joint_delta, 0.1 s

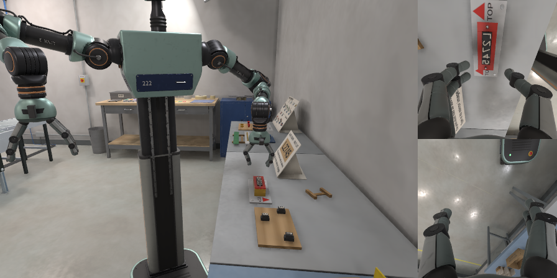R joints -16 107 123 -85 68 124, 383 -403 319, 0 0 -100, 0 100 0, 126, tips 0 -75 146, 12 74 147, -12 74 147. L joints -37 61 130 45 -79 96, 263 363 130, 0 2 -100, -49 -87 -1, 61, tips 0 40 145, 12 -39 146, -12 -38 146. Torso joints 891. Base. Camera 1158 -241 534, -89 37 -27, 38 92 -1

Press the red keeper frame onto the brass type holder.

R501498500499502500500 L468577514530553551502t500501500i500498500m500498500 B500500500
